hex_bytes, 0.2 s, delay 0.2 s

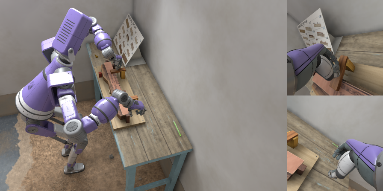R 37 1135 947, 0 100 0, 94 -1 33, 44, tips 15 17 124, 24 76 125, 6 76 125, -10 40 66. L -111 1194 1449, 0 100 0, -44 0 -90, 18, tips 14 -31 123, 24 -64 125, 5 -64 124, -11 -43 56. Base. Camera 2107, 5 72 70, 100 -7 0

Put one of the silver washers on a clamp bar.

8008008008008008008A38008008008008008008008008008008008007FF800828800800800F98800800800800800800800800800800800800800800800
